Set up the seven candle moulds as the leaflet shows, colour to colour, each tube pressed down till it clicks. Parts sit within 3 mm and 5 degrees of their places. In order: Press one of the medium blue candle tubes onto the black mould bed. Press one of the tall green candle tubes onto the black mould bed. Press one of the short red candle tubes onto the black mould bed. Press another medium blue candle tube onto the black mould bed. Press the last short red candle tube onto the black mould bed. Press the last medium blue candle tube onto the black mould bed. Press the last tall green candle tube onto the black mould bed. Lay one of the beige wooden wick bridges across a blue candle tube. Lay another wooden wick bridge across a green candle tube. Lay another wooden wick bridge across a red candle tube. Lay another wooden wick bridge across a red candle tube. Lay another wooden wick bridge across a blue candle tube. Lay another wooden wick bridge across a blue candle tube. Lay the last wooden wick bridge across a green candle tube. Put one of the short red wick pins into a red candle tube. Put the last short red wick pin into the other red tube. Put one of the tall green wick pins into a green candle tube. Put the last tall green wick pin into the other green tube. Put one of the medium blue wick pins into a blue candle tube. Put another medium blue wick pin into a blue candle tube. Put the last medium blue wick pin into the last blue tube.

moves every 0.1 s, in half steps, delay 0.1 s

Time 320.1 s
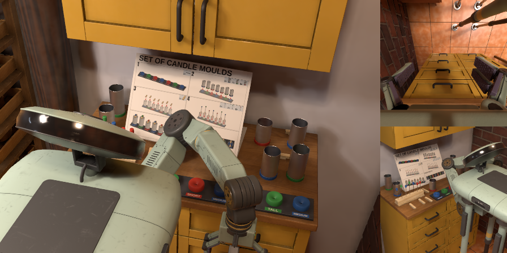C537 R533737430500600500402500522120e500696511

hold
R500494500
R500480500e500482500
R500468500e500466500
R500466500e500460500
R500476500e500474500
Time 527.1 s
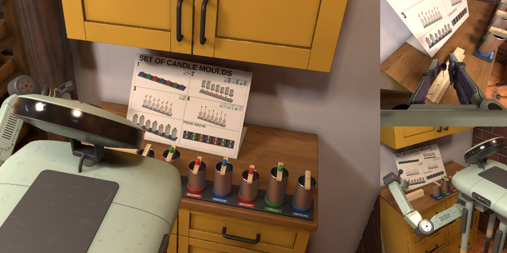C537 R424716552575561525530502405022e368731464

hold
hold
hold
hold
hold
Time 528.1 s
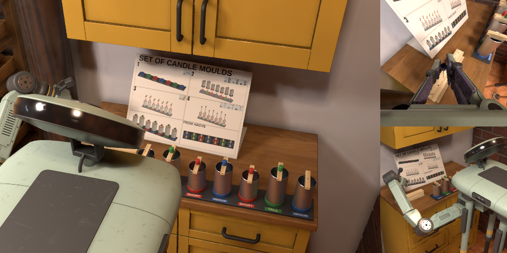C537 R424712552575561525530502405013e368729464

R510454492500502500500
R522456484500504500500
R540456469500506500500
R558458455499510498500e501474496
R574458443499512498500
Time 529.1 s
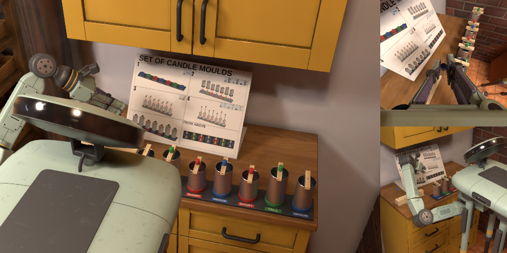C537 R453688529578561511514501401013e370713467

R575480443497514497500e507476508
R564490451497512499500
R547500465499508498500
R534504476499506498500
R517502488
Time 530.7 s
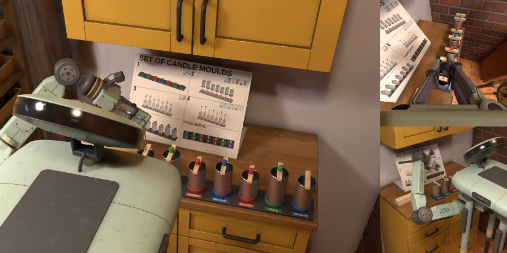C537 R469689517580561503505499400013e370711469

hold
hold
hold
R500520500
R500540500
R500554500
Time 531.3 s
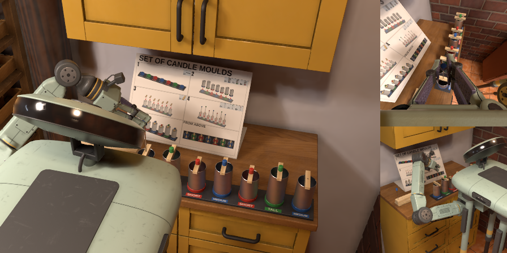C537 R469691517579561503505499400013e370713469

R498558501
R498562501e493540486
R500560500e495534485
R500556500e495536487
R500548500e496530489
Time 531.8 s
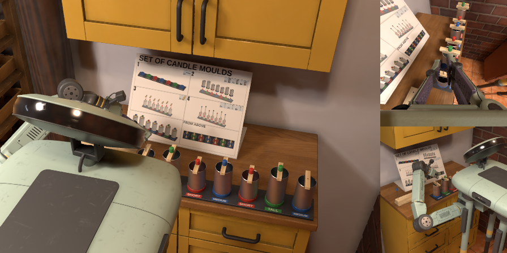C537 R469708517580560503504499400013e368726465

R500534500
R500522500
R498510501
hold
R500500500
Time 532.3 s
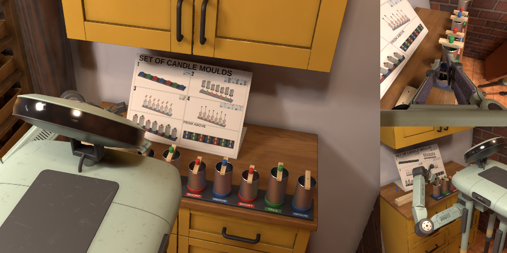C537 R469714517580560503504499400013e367729464

hold
R500500500500500500510
R500500500500500500509
hold
hold
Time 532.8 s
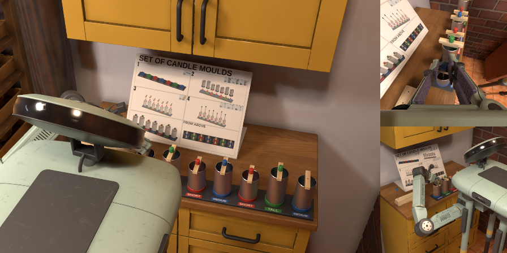C537 R469714517580561503504499400022e367729464

hold
hold
R500482500
R496464501
R480462511500498500500
R460474524501496497500
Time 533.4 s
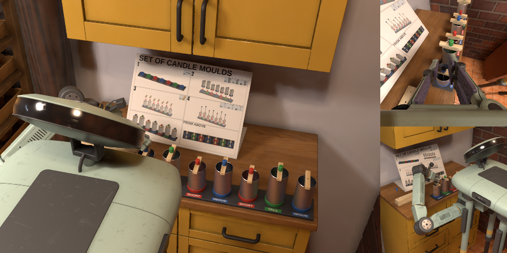C537 R468709518579561503505499400022e368726465

R435486539501494496500
R419492549501492496500e495512485
R409496554501490496500
R404498558501488496500
R401500561500488494500
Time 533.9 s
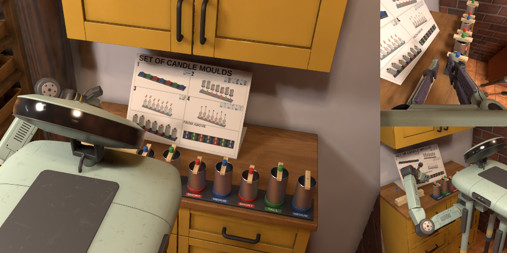C537 R447706531582557510512499401022e367730462

R402502559500488494500
R404504558500488494500
R400504560501486496500e501498502
R402506559501488496500e502494506
R403510556500488494500
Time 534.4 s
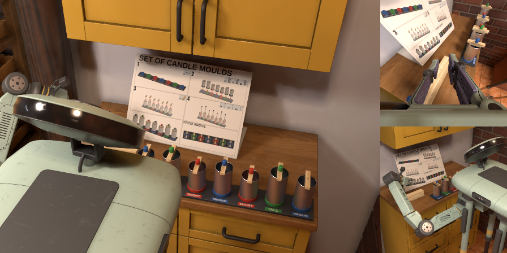C537 R424707545583552518522498402022e367731463

R416516550500488494500
R430516543501490496500
R448514533501492497500
R463514523499494498500
R482510510
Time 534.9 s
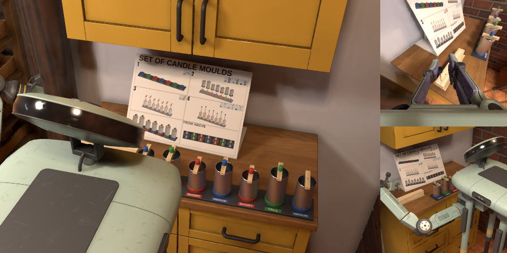C537 R405710556584548524529497404022e369731467

hold
hold
hold
R508512504
R515524506
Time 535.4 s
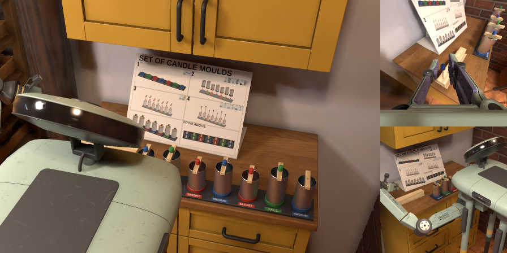C537 R404712557584548525530496405022e369732468

R516528505
R512522504
R507512502
hold
R500500500
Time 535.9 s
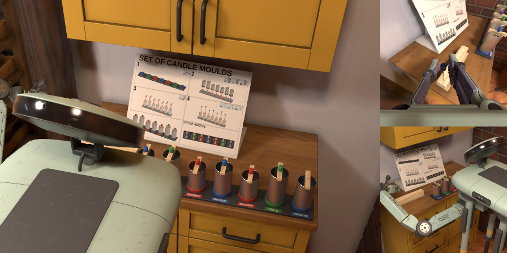C537 R407717558584548525530496405022e369735467

R500500500500500500485
hold
hold
hold
hold
hold
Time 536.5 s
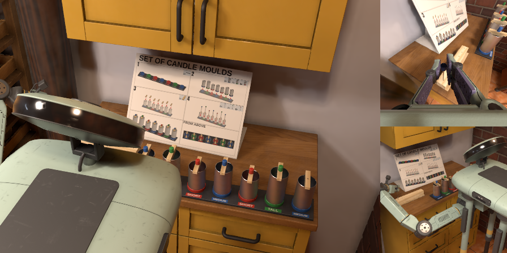C537 R407717558584548525530496405013e369735467

hold
hold
R500482500
R500464500
R500452500
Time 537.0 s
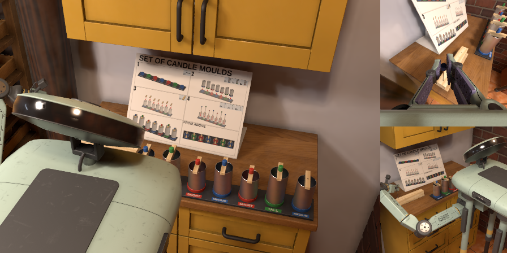C537 R407713558584548525530496405013e369733468

R503454501
R514458497502502499500
R532460493
R561464486503504501500e499484498
R583470478501506502500e498484494
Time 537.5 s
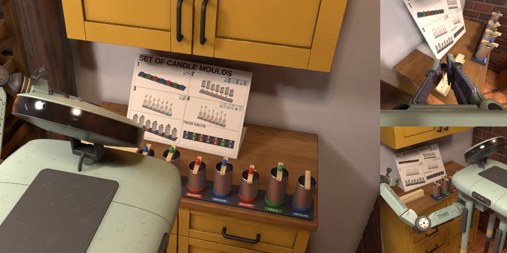C537 R413702556584548524529497404012e369727470

R597474473503508501500
R605476473502508499500
R612478470502510499500
R610480469503510501500
R608480469504510501500
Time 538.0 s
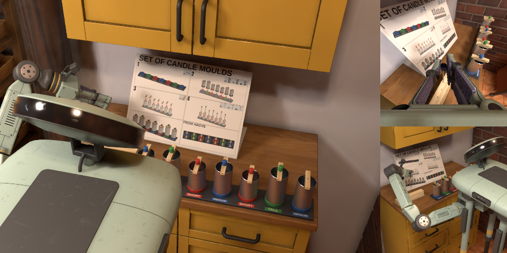C537 R438697549585549519522499402012e369725470

R612480468504510499500e506484517
R612482468502510499500
R609482467502510499500
R607484468502508499500
R610482464503508497500
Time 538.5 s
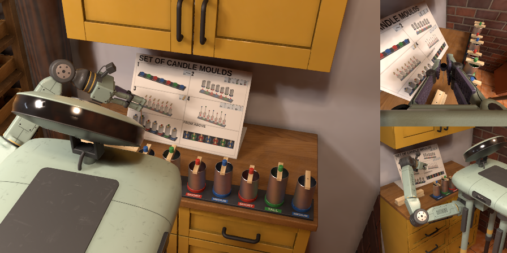C537 R467692541586549513514502401012e372720476

R610482463503510497500e522464535
R610480463503510497500e525460536
R606480464503510497500
R607480461505510496500
R608482459503508497500
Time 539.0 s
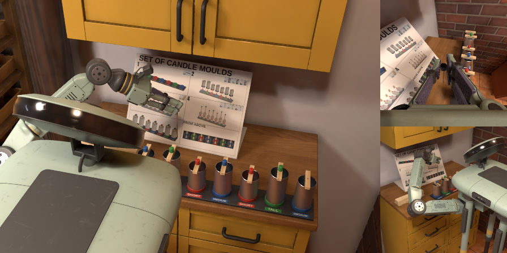C537 R498687529588548506504505400012e380708488

R607482459503508497500
R608482457502508495500
R606482457502508495500
R606482457502508495500
R606484457502508495500e560442532
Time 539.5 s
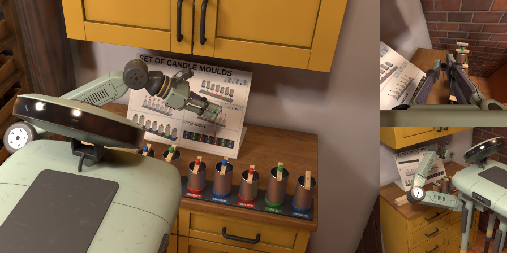C537 R523683519589546501498506400012e390697497

R608488457501510496500e572452543
R607490459501510497500e584476560
R608492459499508498500e600496576
R610494458499508498500e611506576
R606500457497508499500e614514569
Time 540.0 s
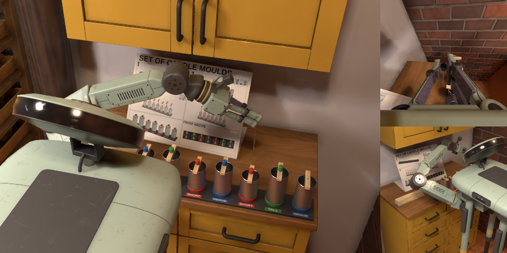C537 R551680507589545493489507401012e410688511

R607506459496508499500e621512558
R607512459494508502500e622512547
R602516459495508504500e615506533
R589522463496506506500e608514525
R574522470496506506500e590514516
